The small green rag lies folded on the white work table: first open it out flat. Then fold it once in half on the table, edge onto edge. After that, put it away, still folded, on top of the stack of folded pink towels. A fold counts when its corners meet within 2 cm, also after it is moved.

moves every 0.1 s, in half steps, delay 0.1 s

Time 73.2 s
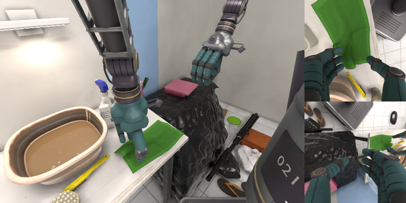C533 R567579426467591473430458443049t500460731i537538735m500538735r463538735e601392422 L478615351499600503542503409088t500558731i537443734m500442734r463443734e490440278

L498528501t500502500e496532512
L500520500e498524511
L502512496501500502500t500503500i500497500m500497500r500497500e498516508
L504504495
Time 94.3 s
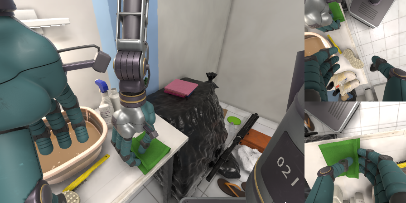C533 R479617345494600496420493441015t500477732i537520735m500520734r463520734e507433396 L456556290500600500542500409126t500578732i537424735m500424735r463424735e506400217

R497494495494494506500t500494500i500506500m500506500r500506500
R499496496496494508500i500505500
R498496494496494508500r500504500
R499496496494496506500
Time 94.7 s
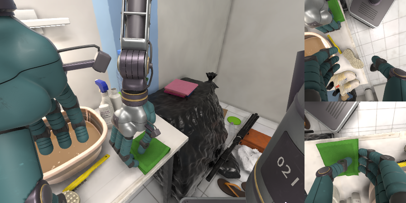C533 R478617344490599492423487437026t500471732i537526735m500526734r463526735e509434401 L456556290500600500542500409126t500578732i537424735m500424735r463424735e506400217

R498494494494494506500
R499494496494494506500t500498500i500501500m500502500r500502500
R501492494496496505500t500494500i500506500m500506500r500506500
R501490497t500498500i500501500m500502500r500502500
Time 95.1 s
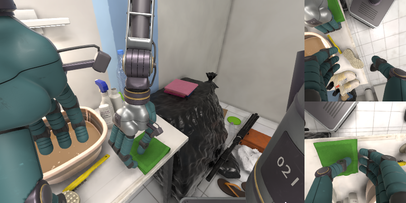C533 R477616343487598488426482435028t500470732i537527735m500527734r463527735e511434404 L456556290500600500542500409126t500578732i537424735m500424735r463424735e506400217

R501484497t500494500i500506500m500506500r500506500
R502478499502500499500t500495500i500505500m500505500r500505500e500482488
R511472510504500495500
R524466522506498491500
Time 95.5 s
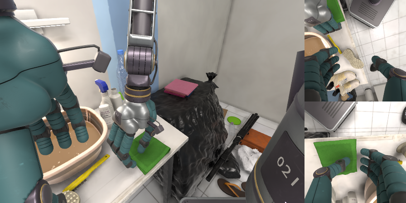C533 R477614343486598488427481434040t500465732i537533735m500533734r463533735e513433405 L456556290500600500542500409126t500578732i537424735m500424735r463424735e506400217

R537462535511496488500
R545460542515496486500
R541466537513496487500
R532476527510498489500
